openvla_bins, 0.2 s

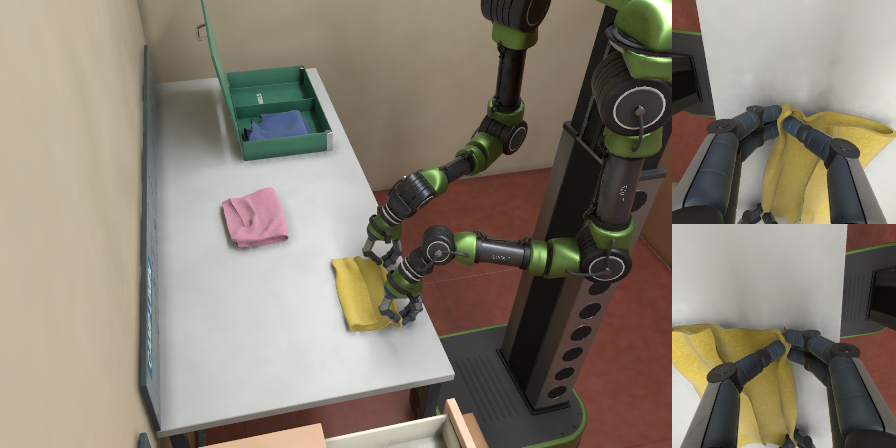R 122 98 1647, -2 77 64, 99 -9 14, 0, tips 0 -7 141, 12 9 144, -12 9 144. L 152 227 1495, -2 76 65, -97 14 -20, 0, tips 0 7 142, 12 -10 145, -12 -9 145. Base. Camera 1953, 1 -76 -65

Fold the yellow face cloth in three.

128 128 128 128 128 128 0 128 128 128 128 128 128 128 128 128 128 128 128 128 128 128 0 128 128 128 128 128 128 128 128 128 128 128 128
